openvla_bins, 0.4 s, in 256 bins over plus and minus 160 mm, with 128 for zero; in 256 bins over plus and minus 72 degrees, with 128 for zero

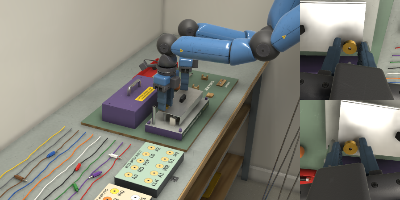R 134 -59 1823, -2 89 45, -12 44 -89, 33. L 54 16 1668, -2 89 45, -57 36 -74, 33. Base. Camera 873, 2 -89 -45

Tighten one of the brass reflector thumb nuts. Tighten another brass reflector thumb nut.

128 128 128 128 128 128 1 128 128 128 128 128 128 0 128 128 128
